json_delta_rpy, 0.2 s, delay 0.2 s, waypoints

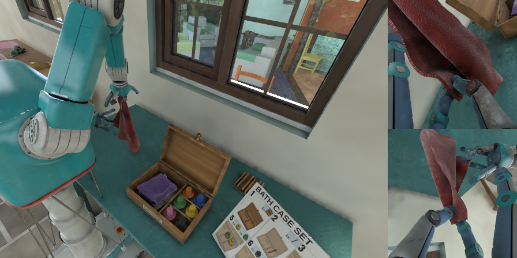R 379 -5 353, 27 41 -87, 14 88 46, 0, tips 0 -3 125, 76 0 122, 0 10 125, -75 0 122. L 365 78 176, 63 -77 -14, -78 -63 -2, 0, tips 0 6 125, 85 0 118, 0 -3 127, -81 0 120. Base. Camera -80 -699 811, 67 42 -61, 59 -80 10

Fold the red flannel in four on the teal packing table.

{"right": {"position": {"x": 0.8, "y": -4.5, "z": -5.4}, "rotation": {"roll": 1.2, "pitch": -6.0, "yaw": 12.1}, "thumb": {"thumb_x": 0.0, "thumb_y": 26.3, "thumb_z": -20.1}, "index": {"index_x": -0.1, "index_y": 0.0, "index_z": 0.1}, "middle": {"middle_x": 0.0, "middle_y": -35.9, "middle_z": -29.6}, "ring": {"ring_x": 0.1, "ring_y": 0.0, "ring_z": 0.1}}, "left": {"position": {"x": 2.0, "y": 10.3, "z": 8.7}, "rotation": {"roll": 5.7, "pitch": 4.0, "yaw": -4.8}, "thumb": {"thumb_x": 0.0, "thumb_y": -26.9, "thumb_z": -19.4}, "index": {"index_x": 0.2, "index_y": 0.0, "index_z": 0.1}, "middle": {"middle_x": 0.0, "middle_y": 39.7, "middle_z": -31.1}, "ring": {"ring_x": -4.9, "ring_y": 0.0, "ring_z": -3.3}}, "base": {"forward": -0.3, "left": -0.1, "turn_left": 0.1}}
